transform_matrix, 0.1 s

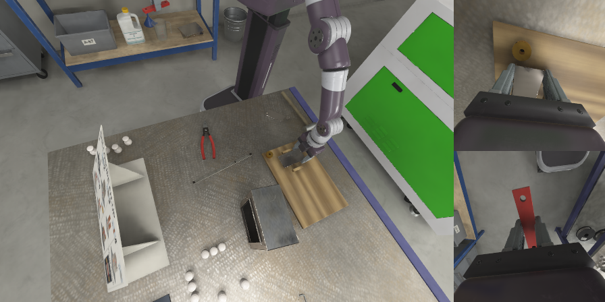R 340 -289 219, -1 0 -100, -9 100 0, 25. L 200 665 27, 0 -1 -100, 22 98 -1, 58. Base. Camera 734 713 755, -33 -30 -89, -79 60 9
right matrix: -0.996 -0.086 -0.006 0.340 -0.086 0.996 -0.001 -0.289 0.006 0.000 -1.000 0.219; gripper: 0.025
left matrix: -0.976 0.219 -0.003 0.200 0.219 0.976 -0.005 0.665 0.002 -0.006 -1.000 0.027; gripper: 0.058
base: 0.000 0.000 0.000

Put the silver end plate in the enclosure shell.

right matrix: -0.996 -0.086 -0.004 0.340 -0.086 0.996 0.000 -0.289 0.004 0.000 -1.000 0.219; gripper: 0.001
left matrix: -0.976 0.219 -0.002 0.200 0.219 0.976 -0.005 0.665 0.001 -0.006 -1.000 0.027; gripper: 0.048
